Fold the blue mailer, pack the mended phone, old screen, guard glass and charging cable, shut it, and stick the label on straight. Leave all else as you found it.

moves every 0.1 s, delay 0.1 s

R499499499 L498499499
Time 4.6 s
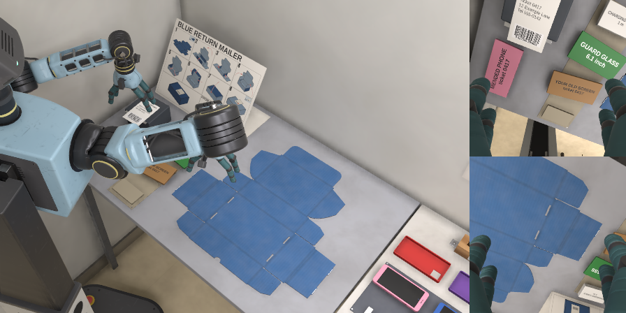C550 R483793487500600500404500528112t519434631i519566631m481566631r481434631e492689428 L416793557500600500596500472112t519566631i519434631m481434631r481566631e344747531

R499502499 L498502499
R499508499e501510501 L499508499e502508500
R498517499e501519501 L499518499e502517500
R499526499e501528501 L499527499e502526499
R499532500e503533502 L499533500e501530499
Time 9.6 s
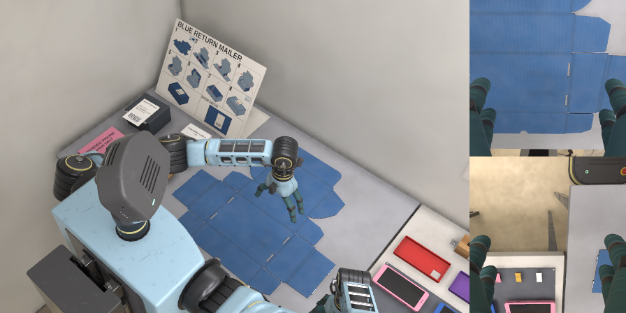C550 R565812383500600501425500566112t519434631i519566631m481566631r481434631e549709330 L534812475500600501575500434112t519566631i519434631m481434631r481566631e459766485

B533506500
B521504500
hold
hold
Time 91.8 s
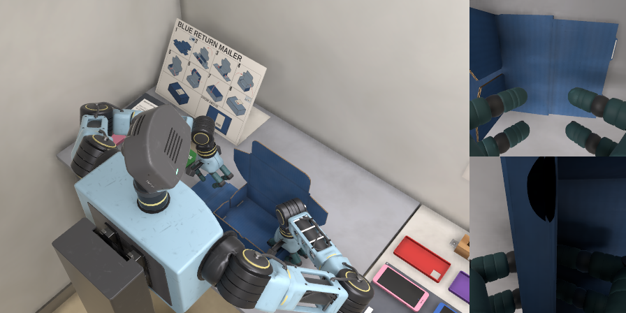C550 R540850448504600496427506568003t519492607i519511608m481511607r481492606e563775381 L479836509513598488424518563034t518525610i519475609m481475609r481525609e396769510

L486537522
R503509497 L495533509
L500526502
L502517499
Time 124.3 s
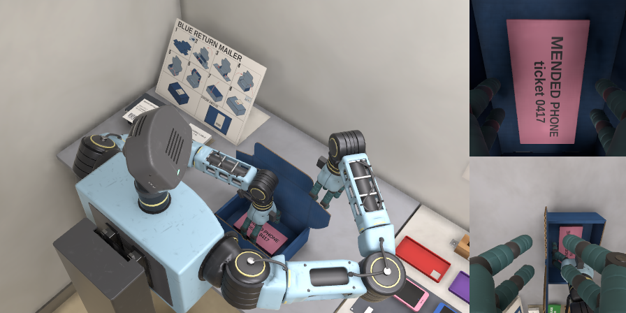C550 R560782456493599507433500426030t519477631i519523631m481523631r481477631e573747379 L518838467500600500567500574096t519556631i519444631m481444631r481556631e448778498

L479453506
L468459514
L457470525500499501500
L448481534
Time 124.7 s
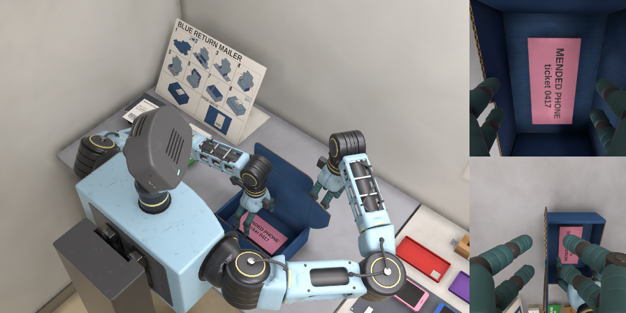C550 R560782456492599507433500426030t519477631i519523631m481523631r481477631e573747379 L510825471501600500567499574096t519556631i519444631m481444631r481556631e441775505

L442490541
L440494544500499501500
L438496545
L438496545500499501500
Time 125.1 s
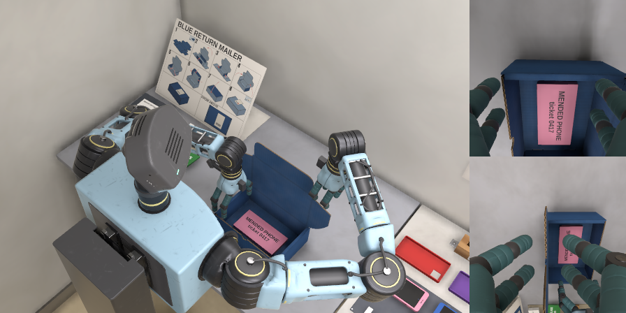C550 R560782456493599507433500426030t519477631i519523631m481523631r481477631e573747379 L492822484501600500566499575096t519556631i519444631m481444631r481556631e421771513

L437497545500498501500
L437498545
L437500544500497501500
L437501543500496501500
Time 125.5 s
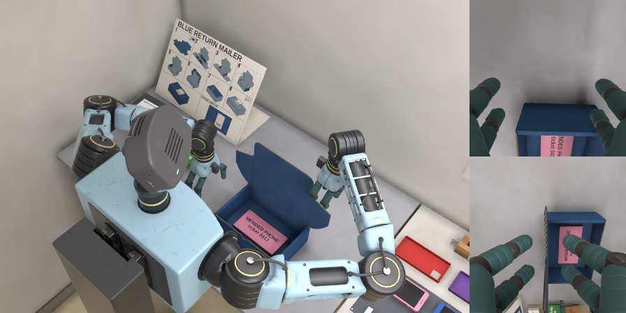C550 R560782456493599507433500426030t519477631i519523631m481523631r481477631e573747379 L472821499501600500565499576096t519556631i519444631m481444631r481556631e397763513

L437503543500495501500
L437503542500495501500
L437504542500495501500
L437504542501494501500
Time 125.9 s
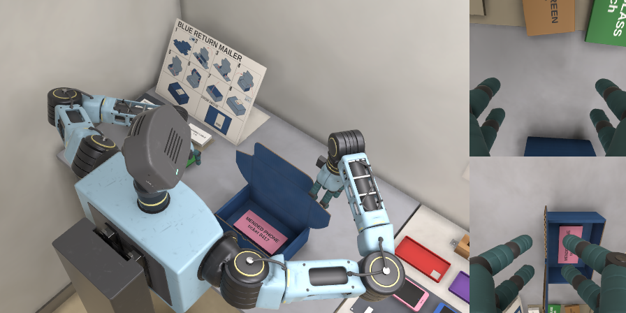C550 R560782456493599507433500426030t519477631i519523631m481523631r481477631e573747379 L452823513501600500561500580096t519556631i519444631m481444631r481556631e377751507

L437504542501494501500
L438503541501494501500
L440503539500495500500
L448502533501496500500
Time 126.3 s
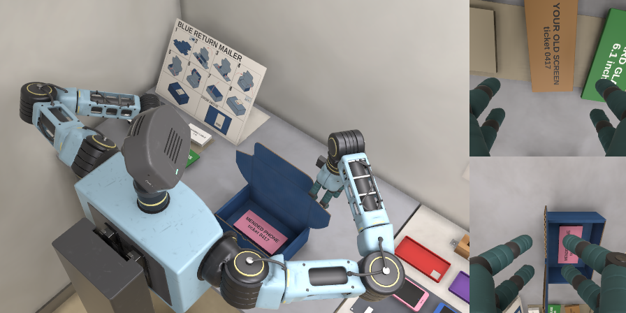C550 R559782456493599507433500426030t519477631i519523631m481523631r481477631e573747379 L433824526500600500555500583096t519556631i519444631m481444631r481556631e367740500

L460502525501497500500
L474501516
L487500508500498501500
L494499503500499501500
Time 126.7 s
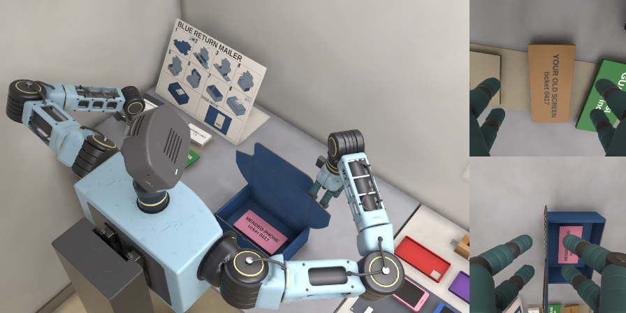C550 R559782456493599507433500426030t519477631i519523631m481523631r481477631e573747379 L422825533501600500553500585096t519556631i519444631m481444631r481556631e364736496

L498499500
hold
hold
L508511495t500496500i500504500m500504500r500496500
L517523492t500496501i500506501m500505501r500495501
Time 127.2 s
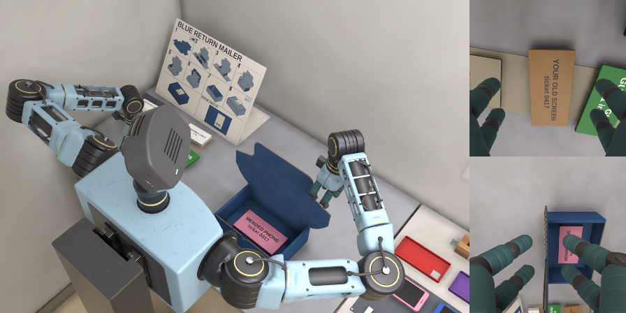C550 R559782456493599507433500426030t519477631i519523631m481523631r481477631e573747379 L422825533500600500553500585095t519555631i519444631m481444631r481555631e364736496

L522532489t500497500i500504500m500503500r500497500
L521534490500501500500t500497501i500505501m500504501r500496501
L514531492t500501500i500499500m500499500r500501500
L508527495t500497500i500505500m500505500r500495500
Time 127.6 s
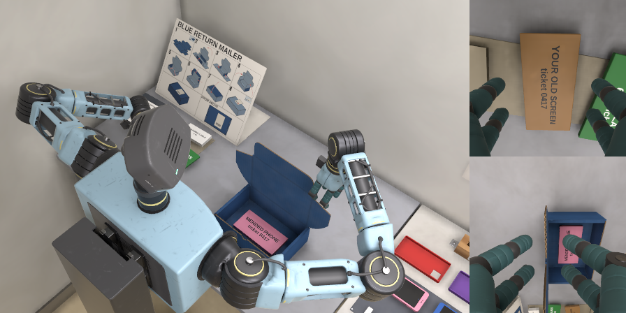C550 R560782457493599507433500426030t519477631i519523631m481523631r481477631e573747379 L428836531500600500553501585086t519552632i519449632m481449632r481551632e368744501

L503524497t500501499i500499499m500498499r500502499
L500522498t500497500i500505500m500504500r500496500
L500515498t500501500i500497500m500498500r500502500
L500508499t500501500m500499500r500501500
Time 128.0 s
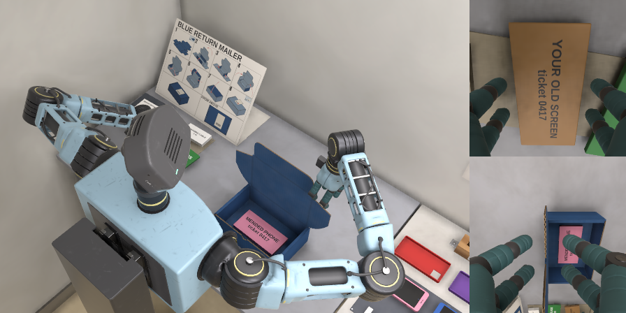C550 R559782456493599507433500426030t519477631i519523631m481523631r481477631e573747379 L429843530500600500553501585083t519550631i519451631m481450632r481550632e370747503

hold
hold
hold
Lt500495500i500504500m500503500r500497500
hold
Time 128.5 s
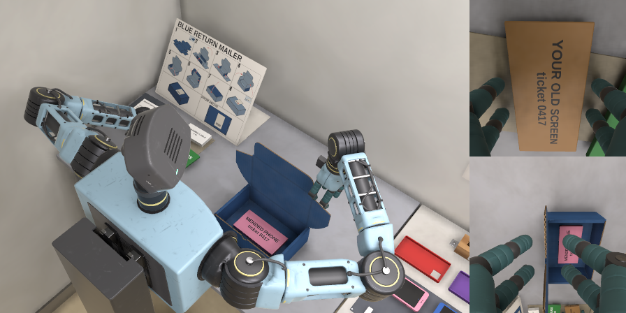C550 R559782456493599507433500426030t519477631i519523631m481523631r481477631e573747379 L429844530500600500553500585086t519551631i519449632m481449632r481551632e371748503

Lt500495500m500503500r500497500
Lt500495500i500504500m500504500r500496500
Lt500495500i500504500
Lt500495500m500504500r500496500
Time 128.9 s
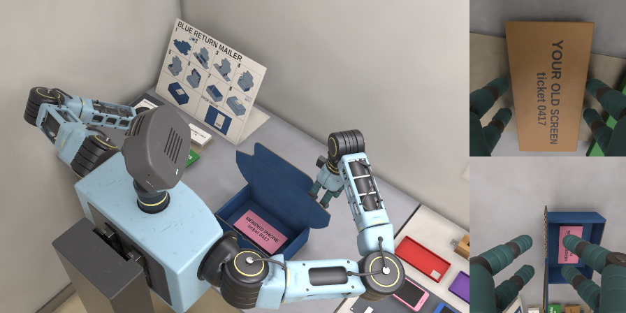C550 R560782456493599507433500426030t519477631i519523631m481523631r481477631e573747379 L429844530500600500553500585075t519544631i519454632m481453632r481547632e371748503

Lt500495500i500504500m500504500r500496500
Lt500499500i500504500
Lt500501500i500499500m500504500r500496500
Lm500499500r500496500
Lt500499500i500501500m500500499r500500499
Lt500495500i500507500m500506500r500495500
Lt500492500i500513500m500512500r500489500
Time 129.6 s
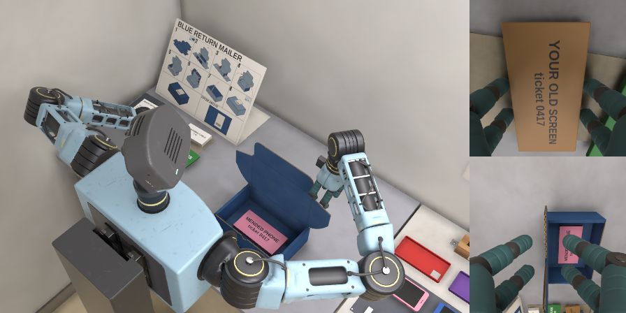C550 R560782456493599507433500426030t519477631i519523631m481523631r481477631e573747379 L429844530500600500553500585073t519543631i519454631m481455631r481543631e371748503

Lt500490499i500515499m500515499r500486499
hold
Lm500513499r500487499
hold
L499496499t500492500m500513500
L499493499
L500486499
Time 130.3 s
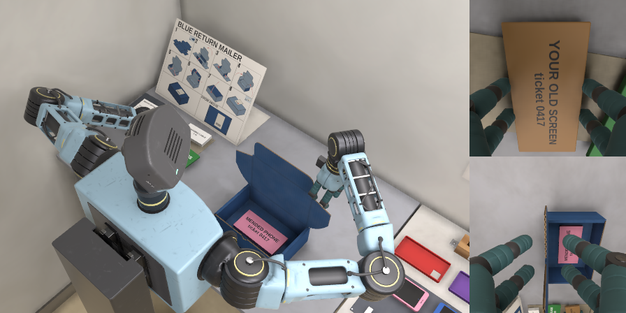C550 R560782456493599507433500426030t519477631i519523631m481523631r481477631e573747379 L429844530500600500553500585069t519541631i519456631m481457631r481542631e370747503

L502479497
L508471494
L515467489501501500500
L527467480501502500500
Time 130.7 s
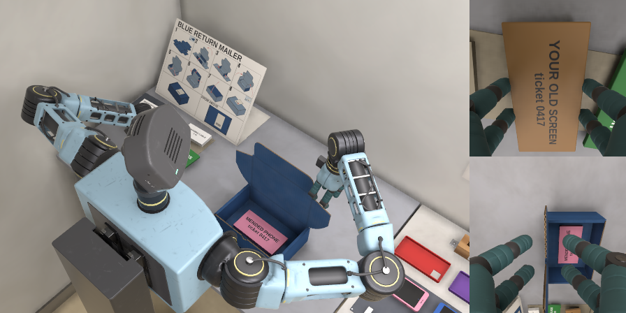C550 R559782456493599507433500426030t519477631i519523631m481523631r481477631e573747379 L430837529500600500553500585069t519541631i519456631m481457631r481542631e369744502

L537470473500504500500
L547474466500506500500
L553477462499507500500e525521518
L557480459500507500500e533526521
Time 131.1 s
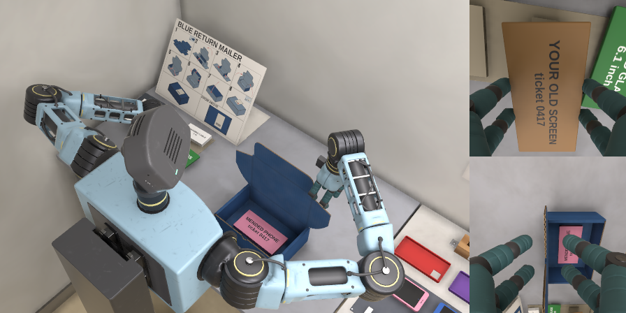C550 R559782456493599507433500426030t519477631i519523631m481523631r481477631e573747379 L442828521500600501557499582069t519541631i519456631m481457631r481542631e373748505

L557482458500507500500e542528522
L558485457500506500500e549529522
L558488457500505499500
L558493457500504499500
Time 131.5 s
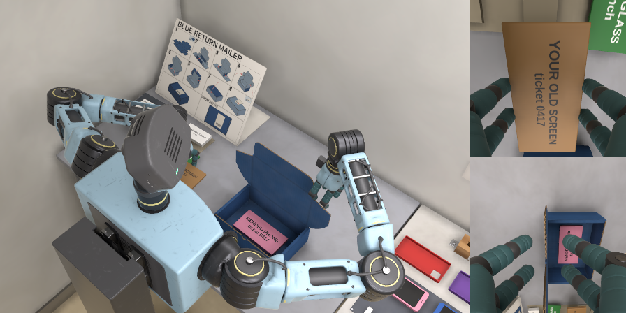C550 R560782456493599507433500426030t519477631i519523631m481523631r481477631e573747379 L461822508500600501563500578069t519541631i519456631m481457631r481542631e388757512

L559497457
L559499457500502500500
L559500456
L559500456
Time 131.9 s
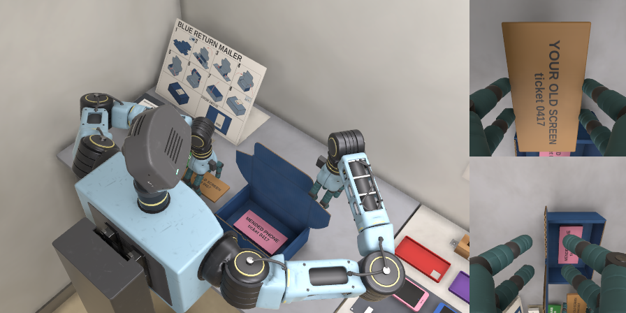C550 R560782456493599507433500426030t519477631i519523631m481523631r481477631e573747379 L480821495500600501565500576069t519541631i519456631m481457631r481542631e409767514

L558500456500501499500
L558500456
L558500456500501499500
L556500458500501499500
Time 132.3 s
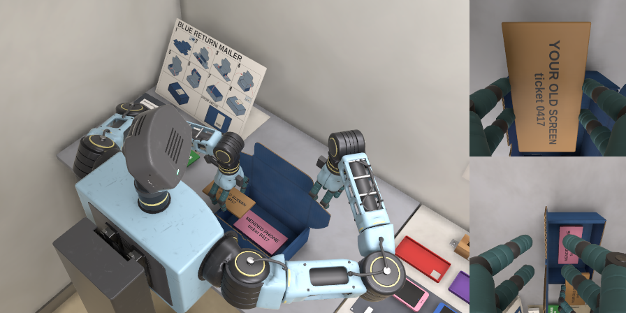C550 R560782456493599507433500426030t519477631i519523631m481523631r481477631e573747379 L499822481499600501566500575069t519541631i519456631m481457631r481542631e432772510

L552500461
L541500469500501498500
L529500478
L515500488
